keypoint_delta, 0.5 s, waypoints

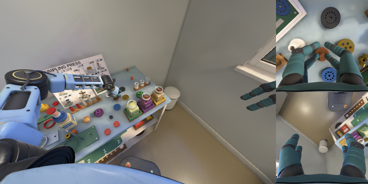R 388 222 136, 0 100 0, -98 0 21, 112, tips 19 -66 131, 19 66 131, -19 66 131, -19 -66 131. L -182 600 472, 4 95 31, 99 0 -12, 10, tips 19 13 131, 19 -13 131, -19 -15 132, -19 15 132. Base. Head 12 50. Camera 635, 0 77 64, 100 0 0

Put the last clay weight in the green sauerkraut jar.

R500500500500500500500500500t500500500i500500500m500500500r500500500 L531450490502500499494500501t500500500i500499500m500503499r500497500 B500500500 E501500
